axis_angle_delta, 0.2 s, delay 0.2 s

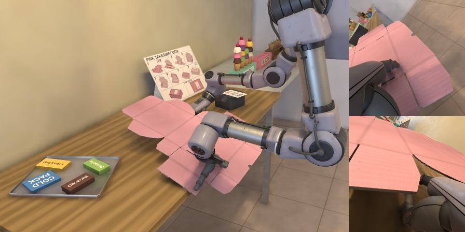R 554 -196 771, 9 19 -98, 43 88 21, 0, tips 33 78 96, 30 140 100, 5 40 63, -11 37 59, -27 36 54. L 302 187 773, 25 7 -96, -6 100 6, 96, tips 10 26 116, 30 -140 101, 5 -152 104, -20 -142 101, -44 -120 88. Base. Camera -138 1013 1387, 52 -77 -37, -84 -53 -6

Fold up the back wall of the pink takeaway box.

right position: 0.8 0.8 0.1; rotation: -0.86 0.29 -0.42 0.1; index: 0.0 0.0 0.0; middle: 0.0 0.0 0.0; ring: 0.0 0.0 0.0; little: -0.1 0.0 0.0
left position: 1.9 0.2 -0.2; rotation: 0.14 0.99 -0.06 14.0; thumb: 0.2 0.1 0.1; index: 0.0 0.0 0.0; middle: 0.0 0.4 0.4; ring: 0.0 0.1 0.1; little: 0.0 0.0 0.0
base: 0.0 0.0 0.0
